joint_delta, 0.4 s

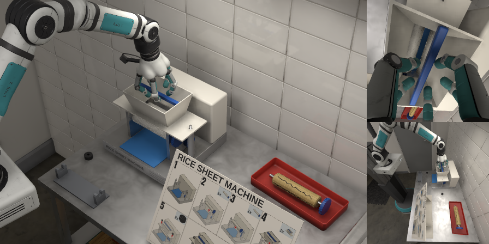R joints -9 38 86 -1 47 33, 702 96 250, 16 1 -99, 90 -41 14, 51, tips 0 -35 146, 32 -10 146, 19 26 146, -19 26 147, -33 -11 146. Torso joints 830. Base. Camera -195 -1190 1438, 47 60 -65, 78 -63 -3

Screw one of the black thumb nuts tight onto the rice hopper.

R481435532486539367480t500510497i487505496m492488496r509488495l513504496 B500500500
